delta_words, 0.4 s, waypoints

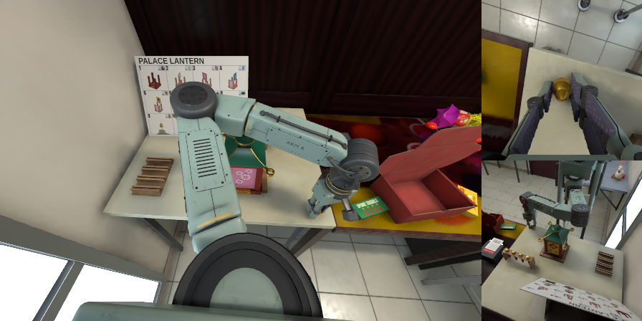R 243 527 228, 0 100 -1, -98 0 -20, 26. Base. Camera 548, 0 78 63, 100 0 0

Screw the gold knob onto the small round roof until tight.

R left 49 up 113 away 27 tipaway 1 ccw 25 close 16 B500500500
